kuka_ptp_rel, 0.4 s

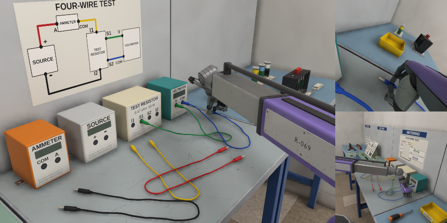R joints 57 87 263 -29 -64 72, 454 -737 16, 17 -5 -98, -47 -88 -3, 0, tips 18 37 105, 19 55 103, 7 32 76, -8 29 69, -16 30 59. Torso joints 628. Base. Camera 304 426 532, 26 -88 -40, -96 -28 0

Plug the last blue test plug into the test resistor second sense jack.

PTP_REL {A1 -1.50, A2 5.12, A3 -16.0, A4 6.76, A5 -7.33, A6 -3.60}
SET_middle({middle_x 0.1, middle_y -0.2, middle_z -2.5})
SET_ring({ring_x 0.1, ring_y -0.3, ring_z -2.6})
SET_little({little_x -0.5, little_y 0.5, little_z -1.5})
